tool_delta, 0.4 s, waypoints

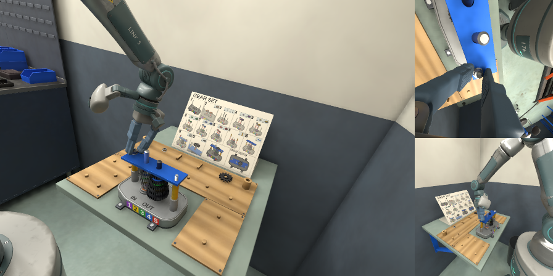R -192 348 528, -25 95 -17, -79 -30 -54, 22. Base. Camera 503, 7 45 89, 99 -16 0

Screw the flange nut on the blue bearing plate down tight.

R500500503500500500485 B500500500
